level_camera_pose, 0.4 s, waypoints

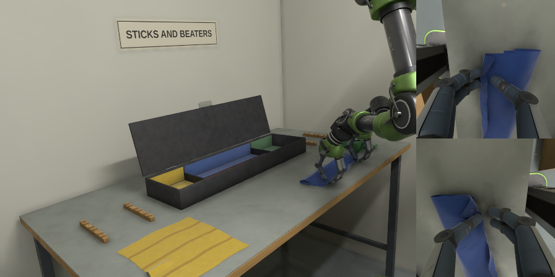R 612 466 1366, -4 100 4, 69 5 -73, 12, tips 0 -15 145, 12 14 146, -12 14 147. L 417 470 1167, -3 100 4, -69 -5 72, 16, tips 0 17 146, 12 -16 147, -12 -16 146. Base. Camera 1295, -2 24 97, 100 8 0
R653617592496600504569505427012t500500500i500500500m500500500 L604617542497600504431495572016t500500500i500500500m500500500 B500500500

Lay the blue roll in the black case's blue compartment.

R653617591498600503569504427014t500499501m500501500 L605617541497600502431496572014t500500499i500501500m500501500
